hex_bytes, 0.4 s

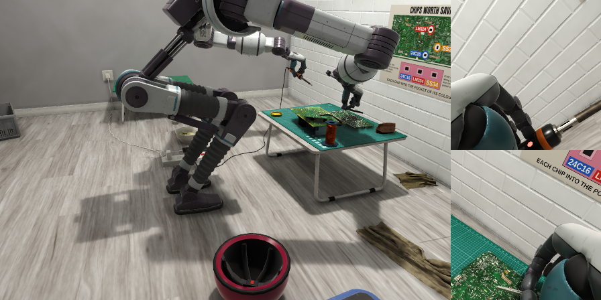R 623 513 1690, -6 99 16, 88 -2 47, 0, tips 24 48 133, 29 66 136, 9 56 79. L 453 418 2191, 13 93 35, -90 26 -35, 17, tips 22 -38 154, 32 -76 153, 5 -76 152. Base. Camera 843, -1 39 92, 100 2 0

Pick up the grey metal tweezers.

6A876B7B88B580947DFFF800800800800800800800800800800800800800800800FB7800800800800800800800800800800800800
